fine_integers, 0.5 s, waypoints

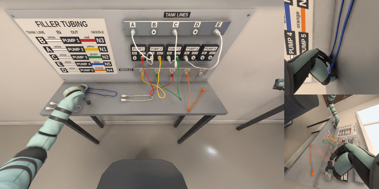R 345 -440 1149, 45 -12 -88, 26 97 0, 0, tips 15 31 91, 16 48 92, 6 37 63. L 589 418 862, 25 55 -80, -97 17 -19, 4, tips 13 -27 89, 15 -50 91, 6 -37 56. Base. Head 0 43. Camera 137 -1 1369, 64 0 -77, 0 -100 0
34495,-43995,114907,3426,26328,-846,0,1468,3067,9063,1568,4817,9171,552,3666,6257,58858,41785,86230,-16809,18893,3360,354,1278,-2739,8911,1522,-4999,9147,572,-3706,5588,0,0,0,2,7494

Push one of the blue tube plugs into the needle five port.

34495,-43946,114938,3423,26328,-858,0,1463,3090,9072,1565,4835,9181,547,3668,6169,59104,44075,96123,-16796,18872,3354,0,1511,-3132,8823,1625,-4484,8857,573,-3810,5252,-4,-4,-1,3,7492
